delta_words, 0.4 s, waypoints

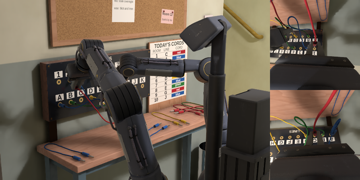R -141 418 1558, -52 71 48, -68 0 -73, 12. L -227 335 1435, -35 71 61, -86 0 -50, 13. Base. Camera 630, 0 24 97, 100 0 0

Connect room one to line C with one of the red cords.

R left 32 down 34 away 35 cw 3 close 12 L right 1 close 13 B500500500
